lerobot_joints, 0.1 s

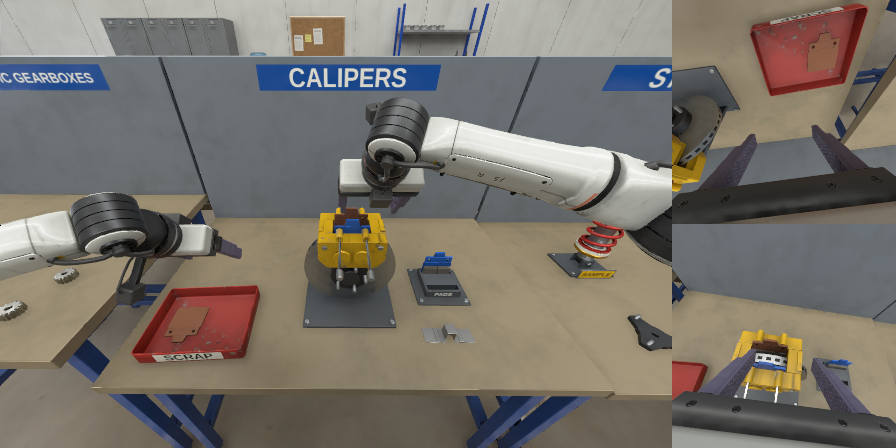R joints 96 26 -83 96 -121 86 71, 617 -89 1092, 64 -2 -76, -4 -100 0, 100. L joints 88 59 -89 115 -126 67 -118, 580 259 1000, 65 -1 -76, 2 100 0, 98. Torso joints 380. Base. Camera 158 -3 1367, 82 -3 -57, -3 -100 0
{"right_j1.pos": 96.4, "right_j2.pos": 25.6, "right_j3.pos": -83.0, "right_j4.pos": 95.8, "right_j5.pos": -121.4, "right_j6.pos": 86.3, "right_j7.pos": 71.2, "right_grip.pos": 78, "left_j1.pos": 88.1, "left_j2.pos": 59.3, "left_j3.pos": -89.2, "left_j4.pos": 114.5, "left_j5.pos": -125.9, "left_j6.pos": 67.3, "left_j7.pos": -118.4, "left_grip.pos": 77, "t1.pos": 380.2, "forward.pos": 0.0, "left.pos": 0.0, "turn_left.pos": 0.0}

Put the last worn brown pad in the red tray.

{"right_j1.pos": 96.0, "right_j2.pos": 32.7, "right_j3.pos": -82.3, "right_j4.pos": 98.2, "right_j5.pos": -120.4, "right_j6.pos": 84.3, "right_j7.pos": 67.0, "right_grip.pos": 78, "left_j1.pos": 91.3, "left_j2.pos": 53.0, "left_j3.pos": -86.5, "left_j4.pos": 112.3, "left_j5.pos": -123.1, "left_j6.pos": 72.6, "left_j7.pos": -117.6, "left_grip.pos": 77, "t1.pos": 381.2, "forward.pos": 0.0, "left.pos": 0.0, "turn_left.pos": 0.0}
